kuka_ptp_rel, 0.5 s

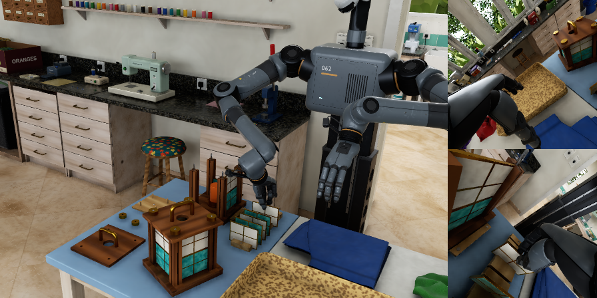R joints 48 48 -71 98 98 -90 -132, 410 -141 79, 0 18 -98, -100 -7 -2, 0, tips 16 41 123, 24 55 124, 6 55 124, -13 40 64. L joints 55 65 -52 114 -130 74 -119, 539 123 282, 0 0 -100, -100 0 0, 96, tips 17 13 122, 29 -106 123, 6 -107 125, -18 -107 121. Torso joints 786. Base. Camera 1637 427 824, -79 -48 -37, -53 85 3

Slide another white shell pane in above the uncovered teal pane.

R: PTP_REL {A1 2.37, A2 4.82, A3 4.21, A4 7.47, A5 4.74, A6 -3.94, A7 4.43}
R: SET_ring({ring_x 0.0, ring_y 0.0, ring_z -2.6})
